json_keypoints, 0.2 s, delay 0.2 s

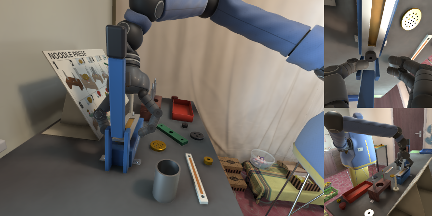R 680 127 91, -22 36 -91, -93 -37 8, 44, tips 0 -33 158, 15 34 160, -15 34 160. Base. Camera 525 463 316, 21 -91 -36, -96 -27 12
{"arm": {"points": [706.5, 83.8, 199.7, 709.6, 138.9, 88.4, 649.9, 115.2, 93.7], "thumb": [0.0, -33.4, 158.5], "index": [15.2, 33.6, 160.4], "middle": [-15.2, 33.5, 160.5]}, "base": [0.0, 0.0, 0.000]}

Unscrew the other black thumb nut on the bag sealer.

{"arm": {"points": [712.3, 91.0, 205.3, 724.8, 132.4, 90.0, 670.8, 122.2, 93.6], "thumb": [0.0, -28.8, 158.3], "index": [15.2, 28.6, 160.4], "middle": [-15.2, 28.5, 160.5]}, "base": [0.0, 0.1, 0.000]}
